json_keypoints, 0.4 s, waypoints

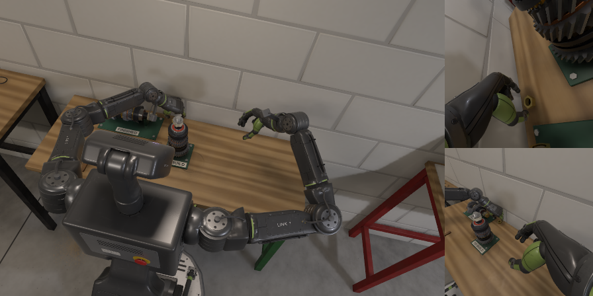R 449 -242 1061, -16 49 -86, 93 36 2, 46, tips 15 17 124, 24 77 125, 6 77 126, -10 41 66, -21 39 60. L 636 75 826, 28 9 -96, -28 96 1, 29, tips 15 -16 124, 15 -77 125, 7 -43 74, -10 -40 66, -21 -39 59. Base. Camera -280 -214 1895, 60 3 -80, 20 -97 12
{"right": {"points": [468.8, -300.2, 1164.4, 418.6, -253.6, 1060.6, 479.9, -230.3, 1062.1], "thumb": [14.9, 16.6, 124.3], "index": [23.7, 77.1, 125.3], "middle": [5.8, 77.3, 125.7], "ring": [-9.9, 40.6, 66.0], "little": [-21.4, 39.2, 59.7]}, "left": {"points": [602.8, 64.3, 940.6, 629.4, 98.2, 826.0, 643.1, 51.4, 825.7], "thumb": [14.9, -16.4, 123.8], "index": [15.2, -77.1, 125.1], "middle": [6.5, -43.2, 74.2], "ring": [-9.9, -40.2, 66.1], "little": [-21.0, -39.0, 59.4]}, "base": [0.0, 0.0, 0.000]}

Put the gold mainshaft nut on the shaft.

{"right": {"points": [468.8, -300.2, 1164.4, 418.5, -253.7, 1060.6, 480.0, -230.3, 1062.1], "thumb": [15.0, 17.2, 124.5], "index": [23.2, 77.5, 125.4], "middle": [5.8, 76.9, 125.6], "ring": [-9.9, 40.6, 65.4], "little": [-21.1, 39.2, 59.2]}, "left": {"points": [605.8, 65.2, 910.6, 631.6, 99.6, 796.0, 646.2, 53.2, 795.6], "thumb": [15.0, -16.2, 123.8], "index": [15.3, -77.2, 125.1], "middle": [6.5, -43.2, 74.3], "ring": [-10.0, -40.5, 65.3], "little": [-21.5, -39.1, 58.9]}}
